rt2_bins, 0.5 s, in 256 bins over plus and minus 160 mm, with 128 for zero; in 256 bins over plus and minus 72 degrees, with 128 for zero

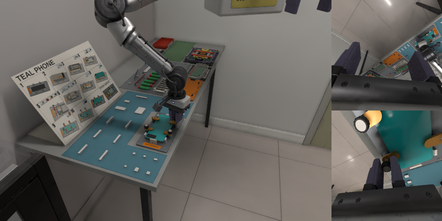R 274 -376 859, 0 0 -100, -76 -65 0, 17. L 444 -66 1290, 0 0 -100, 0 -100 0, 94. Base. Camera 1007 -599 1413, -80 20 -56, 24 97 0

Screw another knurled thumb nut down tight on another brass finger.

0 129 128 123 128 128 128 223 128 128 128 128 128 128 0 128 128 128
